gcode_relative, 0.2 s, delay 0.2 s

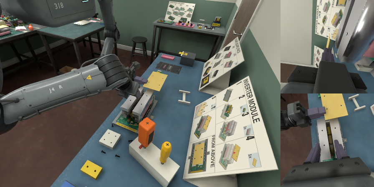R 358 -31 156, 0 57 -82, 100 0 0, 47. L 360 124 122, 100 2 0, 0 0 -100, 0. Base. Camera 579 -473 584, -29 70 -65, 91 41 4

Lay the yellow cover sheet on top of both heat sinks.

T2 G91 G1 X-21.6 Y-43.3 Z-1.0 A0.0 B0.1 C-0.3 S0.0
